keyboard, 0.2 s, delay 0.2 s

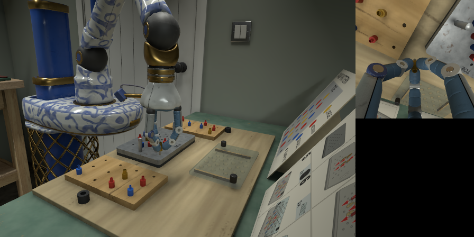R -35 213 505, 0 100 0, 49 0 87, 7, tips 0 -11 146, 10 5 146, -10 6 146. Base. Camera 301, 1 28 96, 100 -3 0

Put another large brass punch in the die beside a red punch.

> d9 f1 w43 x7
